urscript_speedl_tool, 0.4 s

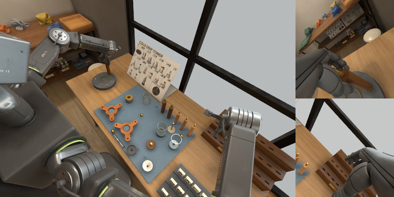R 306 484 254, 0 100 0, 66 0 76, 81, tips 13 -10 103, 18 89 104, 3 90 105, -11 90 102, -24 88 86. L -297 671 871, 0 100 1, 83 1 -56, 29, tips 12 -19 104, 20 -61 105, 6 -60 105, -8 -34 55, -18 -33 50. Base. Camera 820, 2 78 62, 100 -3 0

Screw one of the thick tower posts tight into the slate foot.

speedl(in_tool([0.000, 0.000, 0.000, 0.00, 0.00, 0.00]), a=5) # right
rq_move(0) # right
set_thumb([0.000, 0.000, 0.000]) # right
set_index([0.000, 0.000, 0.000]) # right
set_middle([0.000, 0.000, 0.000]) # right
set_ring([0.000, 0.000, 0.000]) # right
set_little([0.000, 0.000, 0.000]) # right
speedl(in_tool([0.001, 0.000, -0.001, 0.00, 0.00, 0.11]), a=5) # left
rq_move(196) # left
set_thumb([0.002, -0.011, 0.000]) # left
set_index([0.000, 0.010, 0.000]) # left
set_middle([0.000, 0.012, 0.000]) # left
set_ring([0.000, 0.000, 0.000]) # left
set_little([0.000, 0.000, 0.000]) # left
set_base([0.000, 0.000, 0.000])
